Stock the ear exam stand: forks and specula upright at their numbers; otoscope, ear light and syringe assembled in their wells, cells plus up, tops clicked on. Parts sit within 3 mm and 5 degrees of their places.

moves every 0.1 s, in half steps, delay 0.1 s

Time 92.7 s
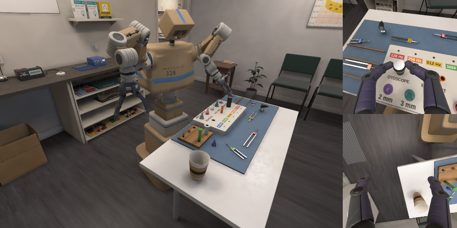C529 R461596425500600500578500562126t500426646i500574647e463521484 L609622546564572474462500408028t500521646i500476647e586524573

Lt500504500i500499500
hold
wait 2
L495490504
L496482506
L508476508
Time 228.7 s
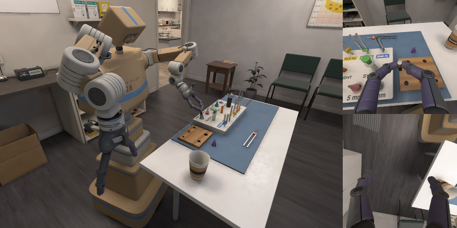C529 R468596342500600500541500591126t500426646i500574647e443521396 L551619487564558449438499421004t500511646i500490646e534551561

L579474577501480497500t500493497
L578482575501480497500
L577494573500480500500e489514581
L581508576500480500500e488524577
L578518575499482498500e488528568
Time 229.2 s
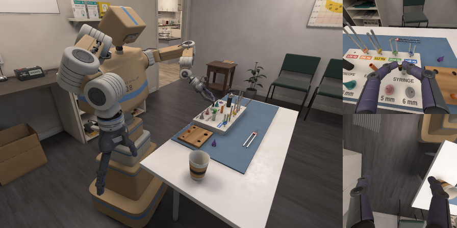C529 R468596343500600500541500591126t500426646i500574647e443521395 L573617506572558462453500412005t500511646i500490646e532554584

L577524573499484498500
L571524568499488498500t500491496i500512495
L553518551499492498500t500489495i500514493
L533512536t500488494i500517492
L514502518t500489496i500514494
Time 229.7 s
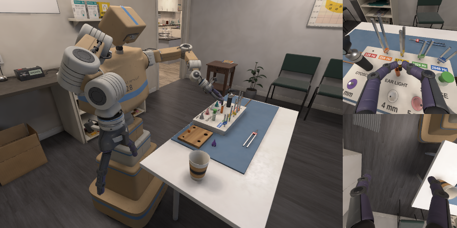C529 R468596343500600500541500591126t500426646i500574647e443521396 L589623522576557469462500407004t500511645i500490646e528560597

L502498506t500493497i500509496
hold
hold
Li500510496
hold
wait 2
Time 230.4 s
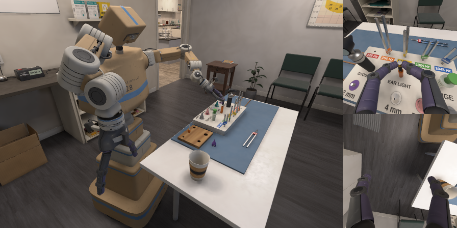C529 R468596343500600500541500591126t500426646i500574647e443521396 L590623522576557469462500408005t500511646i500489646e528561597

hold
L499498498
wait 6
L498498501501500502500
L498502501502500504500
L498504501502500506500
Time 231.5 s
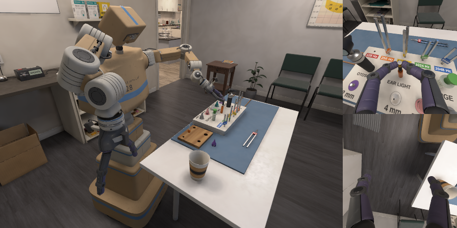C529 R468596343500600500541500591126t500426646i500574647e443521396 L590623522576557469462500408005t500511646i500489646e528561597

L498506501
L497508499
L496510502
L498508501
L499508503
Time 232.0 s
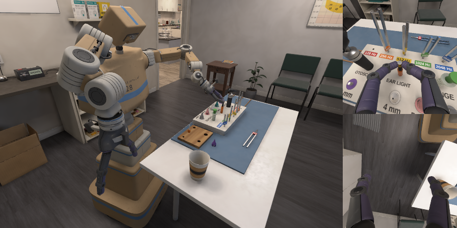C529 R468596343500600500541500591126t500426646i500574647e443521396 L590626522574559469462500408005t500511646i500489646e529561596

L499508503
L498508501
L498508501
L498508501
L498508501
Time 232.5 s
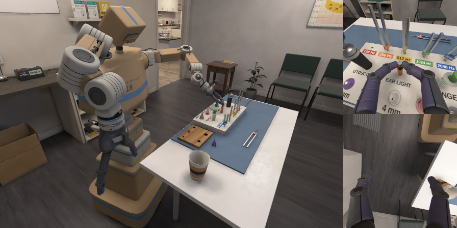C529 R468596343500600500541500591126t500426646i500574647e443521396 L590629522574559469462500407005t500511646i500489646e529563596

L496508502
L496508502
L498506501
L498504501
hold
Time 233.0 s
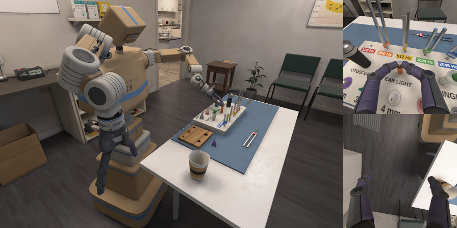C529 R468596343500600500541500591126t500426646i500574647e443521396 L590631522574559469462500407005t500511646i500489646e529564595

hold
hold
Lt500496499i500505498
Lt500499500i500501500
Lt500502500i500498500
Lt500504500i500496500
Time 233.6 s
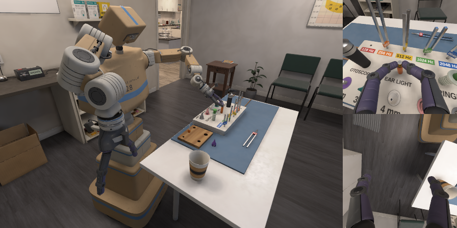C529 R468596343500600500541500591126t500426646i500574647e443521396 L590632522574559469462500408008t500512646i500488647e529564595

Lt500504500i500496500
Lt500503500
Lt500502500i500498500
Li500498500
Lt500501500
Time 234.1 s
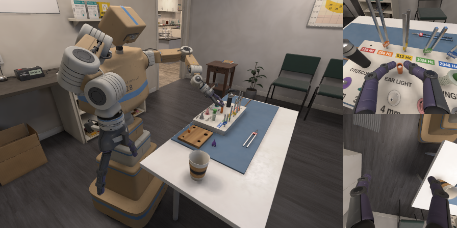C529 R468596343500600500541500591126t500426646i500574647e443521396 L590632522574559469462500408017t500517646i500484647e529564595

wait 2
L494488502
L486476502502502499500
L469468494503506501500
L450466480503508503500t500504500i500496500
L431472460505514507500
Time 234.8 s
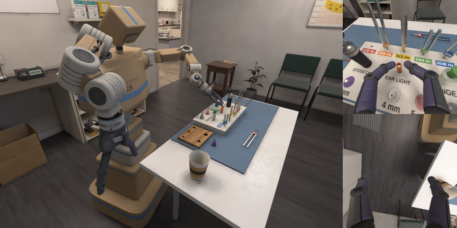C529 R468596343500600500541500591126t500426646i500574647e443521396 L585627521573560468459501409018t500518646i500483647e529561596

L420484445506518508500e517472453
L414492437506522508500e517474445
L411498434506524508500e518472436
L411502434505524507500e516482432
L411506434505524507500e516488426
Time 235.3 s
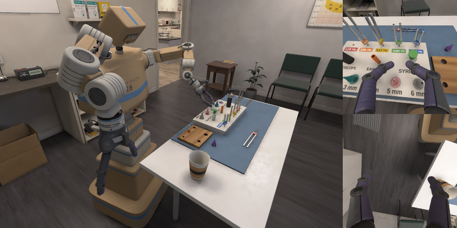C529 R468596343500600500541500591126t500426646i500574647e443521396 L564625505563566459444502417026t500521646i500479647e533555582

L411512436505524507500e510498428
L411516436502524506500e509500424
L412522438502524506500
L414524437502524504500
L416528441500520504500
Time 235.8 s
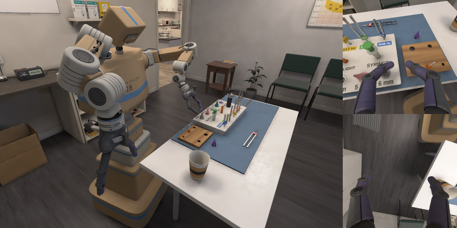C529 R468596342500600500541500591126t500426646i500574647e443521396 L542630488550570449427502431026t500521646i500479647e534555562

L422528445499516503500
L441520460501510502500
L460512474500506500500
L480504489
hold
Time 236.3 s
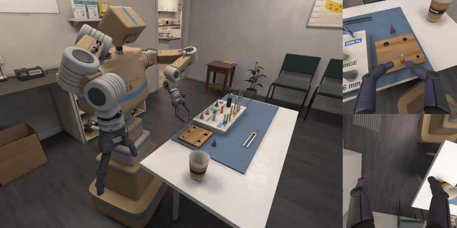C529 R467596342500600500541500591126t500426646i500574647e443521396 L526636476543571444420501439026t500521646i500479647e532558546

hold
hold
hold
hold
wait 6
L500508500
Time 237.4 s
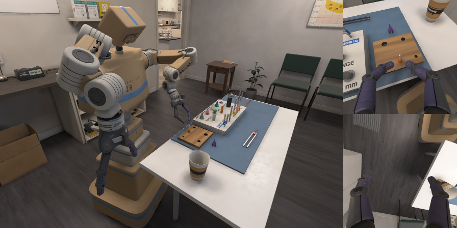C529 R468596342500600500541500591126t500426646i500574647e443521396 L526636476543571444420501439026t500521646i500479647e532558546

L504520494
L510532487498498501500
L513542484
L513542486
L512538486
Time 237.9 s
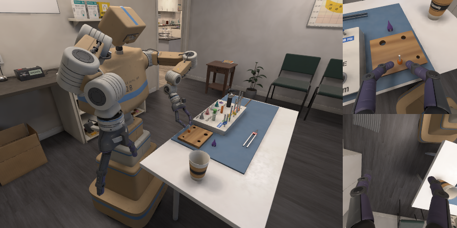C529 R468596342500600500541500591126t500426646i500574647e443521396 L529644473543571444421500439026t500521646i500479647e533568548

L507526491
L504516494
hold
hold
Lt500501500
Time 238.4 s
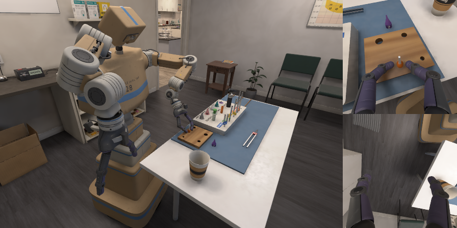C529 R467596342500600500541500591126t500426646i500574647e443521396 L530649471543570444421500439025t500521646i500479647e533571548

Lt500496500i500505500
hold
Lt500495500
Lt500495500i500505500
Lt500495500i500505500
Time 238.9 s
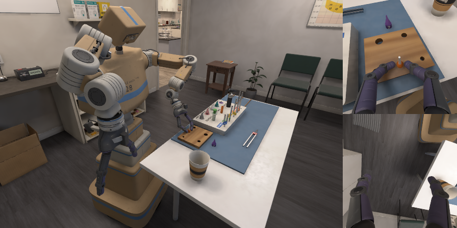C529 R467596342500600500541500591126t500426646i500574647e443521395 L530649471543570444421500439018t500517646i500483647e533571548

Lt500495500i500506500
Lt500494500i500506500
Lt500494499i500507499
Lt500493497i500511496
Lt500480489i500530483
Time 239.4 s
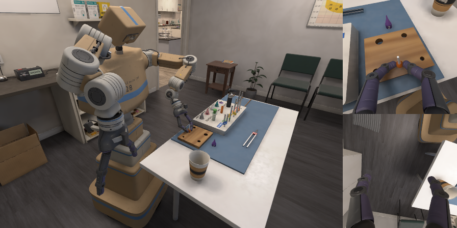C529 R467596342500600500541500591126t500426646i500574647e443521396 L530649471544570444421500439012t500514647i500485648e533571548

Lt500469480i500545468
Lt500466477i500548462
hold
Lt500467479i500548463
Lt500468479
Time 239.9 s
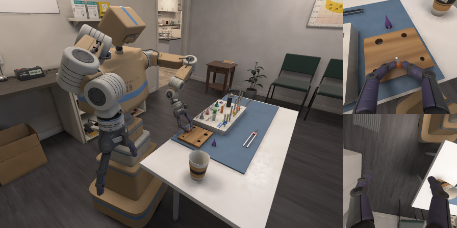C529 R467596342500600500541500591126t500426646i500574647e443521396 L531649471544570444421500439008t500511645i500486647e533571548

hold
hold
L499496503500500500500
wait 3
Lt500479489i500533481
L499498503t500496499i500507498
Lt500502500i500499500
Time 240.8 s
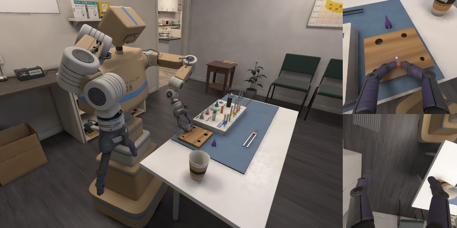C529 R468596342500600500541500591126t500426646i500574647e443521396 L531649471544570444421500439010t500512645i500486647e533571548

Lt500503500i500497500
Lt500506500i500493500
Lt500507500i500492500
Lt500508500i500492500
Lt500507500
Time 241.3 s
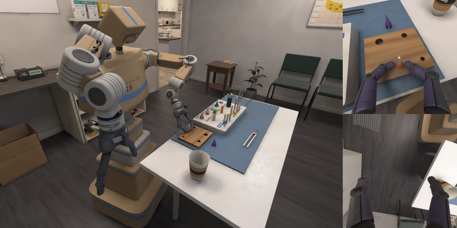C529 R468596342500600500541500591126t500426646i500574647e443521396 L531649471544570444421500439025t500521646i500479646e533571548

hold
Lt500499500i500503499
Lt500490498i500514496
Lt500483495i500523492
Lt500483494i500524490
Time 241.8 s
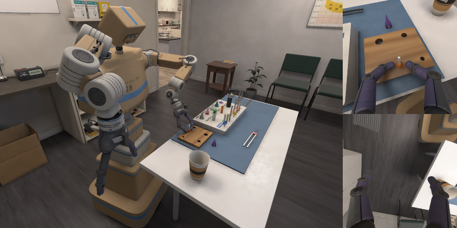C529 R468596342500600500541500591126t500426646i500574647e443521396 L531649471543570444421500439012t500516644i500488643e533571548

Lt500506502i500490503
L497498503t500508503i500488504
L497500503501500502500t500508503i500486504
L497502503t500506502i500494502
Li500498501
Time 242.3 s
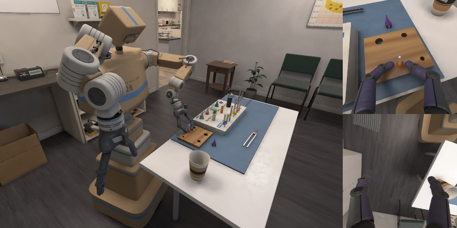C529 R467596342500600500541500591126t500426646i500574647e443521396 L530649471543571444421500439026t500521646i500479647e533571548

hold
Lt500496500i500504500
Lt500495500i500505500
Lt500495500
Lt500494500i500505500
Lt500494500i500506500
Lt500493499
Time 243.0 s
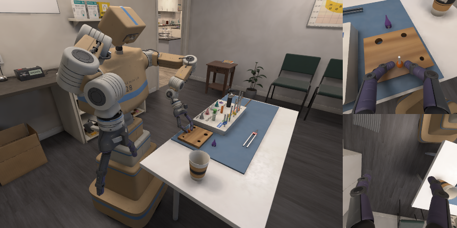C529 R467596342500600500541500591126t500426646i500574647e443521395 L530649471543571444421499439019t500517647i500482647e533571548

Lt500493499i500507499
Lt500493499i500507499
Lt500499499i500507499
Lt500488494i500518492
Lt500475486i500536479
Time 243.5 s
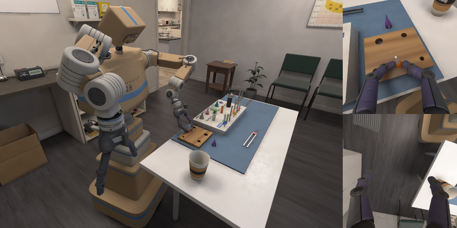C529 R467596342500600500541500591126t500426646i500574647e443521395 L530649471543571444421500439013t500513647i500484648e533571548

Lt500465477i500548463
hold
hold
L498500505t500471482i500543471
L498498505t500487494i500520491
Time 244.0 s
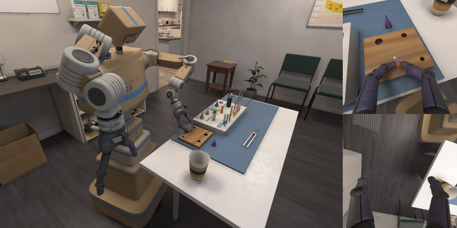C529 R467596342500600500541500591126t500426646i500574647e443521396 L531649470543571444421500439008t500510645i500485646e533571548

Lt500501500i500499500
L499496503t500503500i500497500
L499496503t500504500i500496500
Lt500508500i500494500
Lt500508500
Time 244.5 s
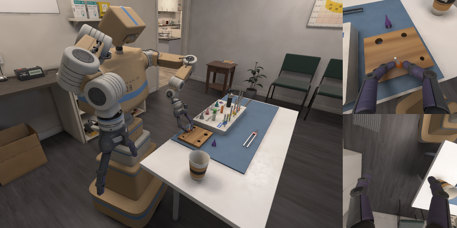C529 R468596342500600500541500591126t500426646i500574647e443521396 L530649471543571444421500439017t500515645i500482647e533571548

Lt500505501i500498500
hold
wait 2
L496496502
Lt500494500i500505500
hold
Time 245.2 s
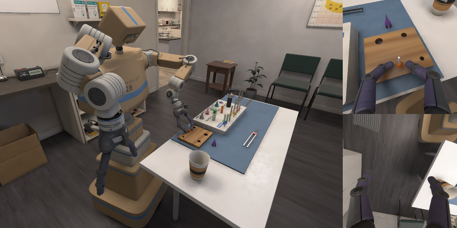C529 R468596342500600500541500591126t500426646i500574647e443521396 L530649471543571444421500439024t500520646i500480647e533571548

Lt500494500i500505500
Lt500494500i500505500
Lt500494500i500505500
Lt500498499i500502499
Lt500486493i500521490
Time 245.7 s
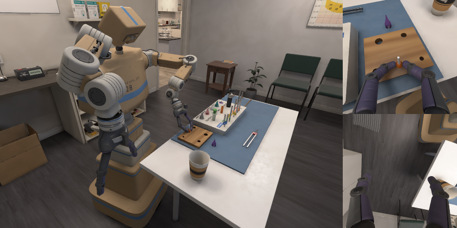C529 R467596342500600500541500591126t500426646i500574647e443521396 L530649471543571444421500439013t500513647i500484647e533571548

Lt500474484i500538476
Lt500466477i500547464
Lt500467478
Lt500468479
Lt500469480i500547465
hold
L499494503
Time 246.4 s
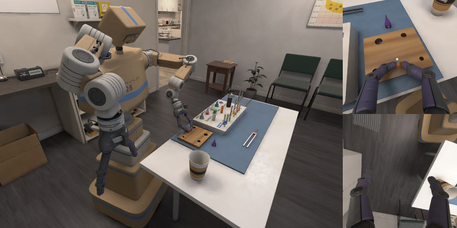C529 R468596342500600500541500591126t500426646i500574647e443521396 L530649471543571444421500439008t500511645i500486646e533571548

L499486503
L500474504
L503456507
L510442513500496500500
L530438529500490500500
